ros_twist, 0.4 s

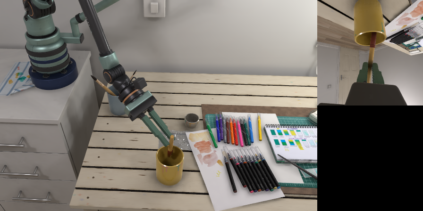R 378 449 915, 55 66 -51, -69 71 17, 10. Camera 868 447 1462, -75 -3 -66, -5 100 0

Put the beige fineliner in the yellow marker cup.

twist: {linear: {x: 0.002, y: 0.002, z: -0.100}, angular: {x: 0.00, y: 0.00, z: -0.01}}
gripper: {position: 0.000}
